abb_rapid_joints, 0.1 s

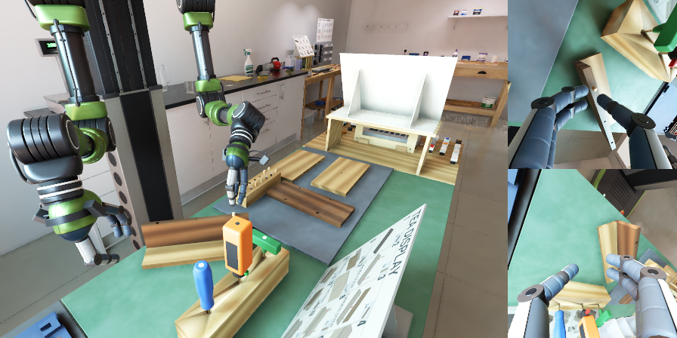R joints 31 5 109 3 -91 -153, 462 -388 157, -3 40 -92, -60 73 34, 39, tips 0 -29 146, 12 28 147, -12 27 147. L joints -26 6 95 44 -57 129, 520 -99 131, 14 -34 -93, 36 -86 37, 12, tips 0 15 145, 12 -14 147, -12 -14 146. Torso joints 727. Base. Camera 932 -538 534, -55 70 -46, 79 61 -1
T_ROB_R: MoveAbsJ [30.9,5.3,109.1,3.0,-91.0,-152.9], vmax, fine, tool0;
T_ROB_R: g_MoveTo 39.3;
T_ROB_R: Set_thumb [0.0,-28.8,145.6];
T_ROB_R: Set_index [11.5,27.8,146.8];
T_ROB_R: Set_middle [-11.5,27.3,147.1];
T_ROB_L: MoveAbsJ [-25.5,6.4,95.4,44.5,-56.8,128.7], vmax, fine, tool0;
T_ROB_L: g_MoveTo 12.3;
T_ROB_L: Set_thumb [0.0,15.1,145.4];
T_ROB_L: Set_index [11.5,-14.4,146.7];
T_ROB_L: Set_middle [-11.5,-14.2,146.5];
Set_torso [726.6];
Set_base [0.0,0.0,0.0];

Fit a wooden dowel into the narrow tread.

T_ROB_R: g_MoveTo 39.5;
T_ROB_R: Set_thumb [0.0,-28.3,145.5];
T_ROB_R: Set_index [11.5,27.9,146.7];
T_ROB_R: Set_middle [-11.5,27.2,147.1];
T_ROB_L: MoveAbsJ [-25.5,6.2,94.0,45.2,-55.8,127.3], vmax, fine, tool0;
T_ROB_L: g_MoveTo 12.6;
T_ROB_L: Set_thumb [0.0,16.0,145.1];
T_ROB_L: Set_index [11.5,-14.7,146.2];
T_ROB_L: Set_middle [-11.5,-14.3,146.1];
Set_base [0.1,0.0,0.0];
